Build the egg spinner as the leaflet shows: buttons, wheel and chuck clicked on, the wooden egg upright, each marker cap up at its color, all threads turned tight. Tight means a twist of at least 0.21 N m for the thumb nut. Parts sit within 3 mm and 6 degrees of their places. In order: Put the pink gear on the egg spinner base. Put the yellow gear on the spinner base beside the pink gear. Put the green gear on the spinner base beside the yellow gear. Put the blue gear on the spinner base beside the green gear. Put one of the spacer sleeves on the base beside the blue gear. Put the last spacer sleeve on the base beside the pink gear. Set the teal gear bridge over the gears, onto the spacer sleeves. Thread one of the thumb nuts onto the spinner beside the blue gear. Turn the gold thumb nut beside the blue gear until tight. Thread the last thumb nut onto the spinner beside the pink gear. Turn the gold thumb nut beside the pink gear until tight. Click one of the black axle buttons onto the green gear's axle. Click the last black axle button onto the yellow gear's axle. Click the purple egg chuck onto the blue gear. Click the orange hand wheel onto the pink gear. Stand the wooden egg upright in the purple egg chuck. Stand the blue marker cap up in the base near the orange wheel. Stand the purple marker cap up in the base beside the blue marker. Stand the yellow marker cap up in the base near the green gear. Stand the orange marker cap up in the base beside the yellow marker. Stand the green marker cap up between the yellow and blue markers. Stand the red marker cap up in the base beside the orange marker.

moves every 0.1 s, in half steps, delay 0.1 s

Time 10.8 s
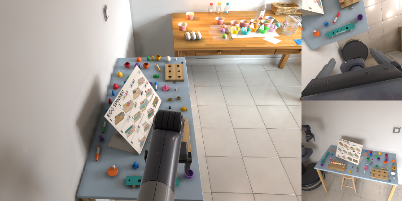C544 R507659332501600500600499491110e488600249

hold
B500498501
B501493505
R502500499 B501486511
B502478517
B503471522
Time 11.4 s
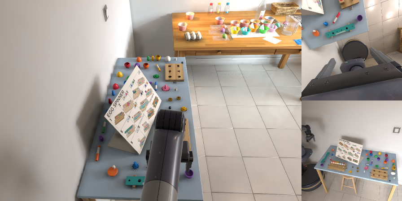C544 R508659332501600500600499494110e491600249

B504464527
B504458531
B505453536
B506448540
B507442544
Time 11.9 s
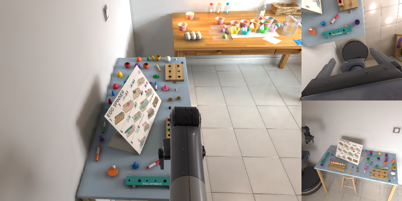C544 R518659335501600501600499505110e509600251

B508439546
B508436548
B508433550
B509430553
B509429554
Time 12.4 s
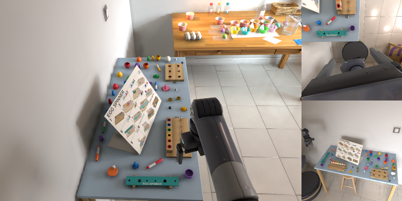C544 R534659343501600501597499524110e539600258

B509430554
B509429554
B509431552
B509432551
B509435550
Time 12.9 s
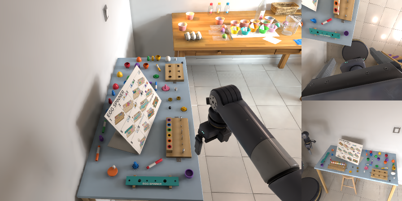C544 R548659354500600501590499543110e571600272

B508438547
B507442544
B506446541
B505452537
B505457532
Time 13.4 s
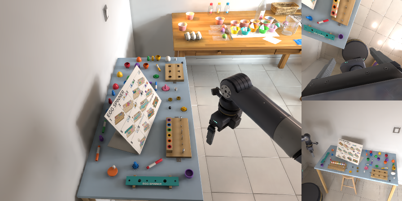C544 R559659366500600501582499557110e596600289

B504463528
B503470523
B502477518
B502484512
B501491507
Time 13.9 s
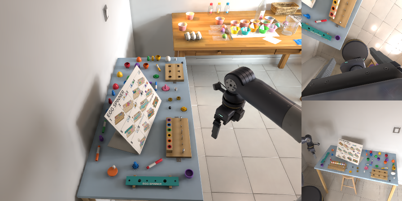C544 R563659373500600501576500565110e608600301

B501496503
B502496503
B505491506
B509484511
B512478515
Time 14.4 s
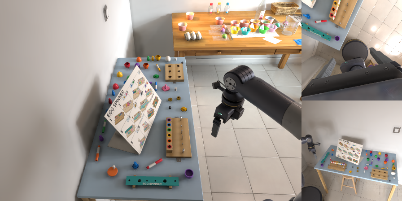C544 R563659375500600501575499566110e610600304

B515474519
B518469522
B521464526
B523460529
B526456532
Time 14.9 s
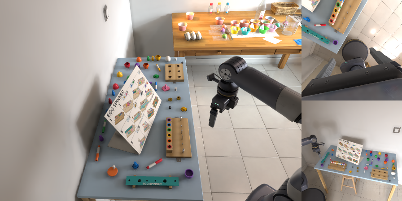C544 R562659388500600501569499572110e614600320

B528452535
B530448538
B532445540
B534444541
B536441543
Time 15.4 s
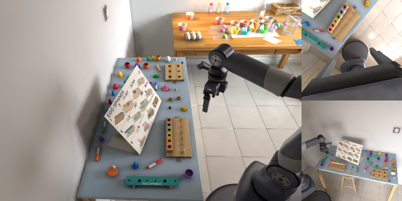C544 R557659410500600501558499581110e619600349

B536440544
B536439545
B537438545
B538437545
B537438545
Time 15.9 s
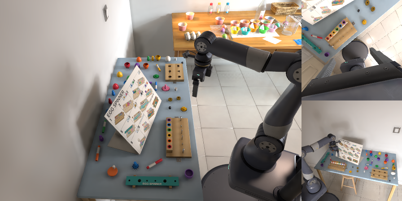C544 R548659435500600501543499590110e619600385

B536440544
B536440544
B535442542
B533444541
B531447539
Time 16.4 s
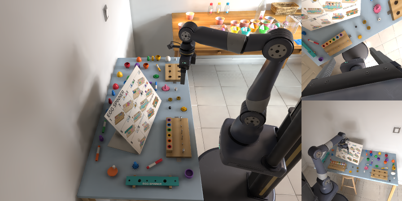C544 R534659457500600501528499596110e612600420

B529450536
B527454533
B525457531
B523462528
B520466524
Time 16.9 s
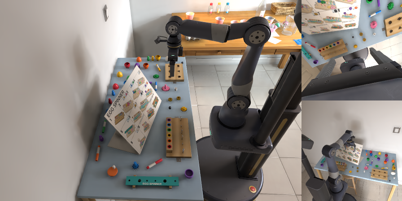C544 R521659473500600501515499599110e603600447

B516471521
B513476518
B511481514
B508486509
B504492505
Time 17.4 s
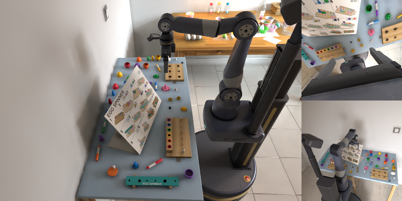C544 R513659481500600501508499600110e597600462

hold
hold
hold
hold
R501500513500502500460
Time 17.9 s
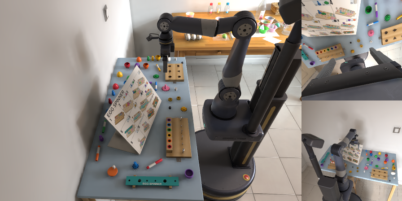C544 R513659481500600501508499600110e596600464

R503500530500504500460
R505500553500508500460
R505500573500510500460
R507504590500514500460
R509514598500516500460
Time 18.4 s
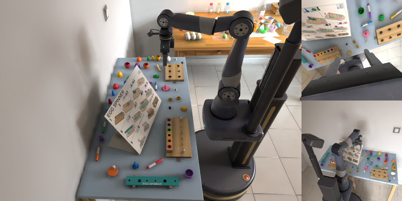C544 R514659494500600500514500599073e594600465

R507534590500518500460
R505554573500518500468
R504578551502518499500
R504598536502518499500
R503610525501516502500
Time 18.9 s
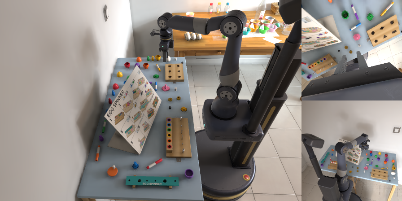C544 R515674514500600500531500595028e587601471

R501610522501516502500
R504612522502518499500
R502612523500518500500
R503608521501516502500
R502604519501516502500
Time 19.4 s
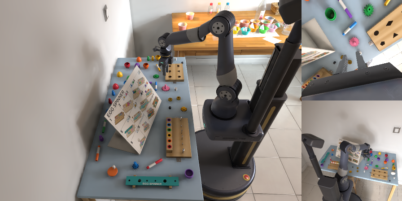C544 R516705521500600499546501589028e578604478

R502588514500514500500
R502570513500510500500
R502546508
R502524504
R503510501500502500500
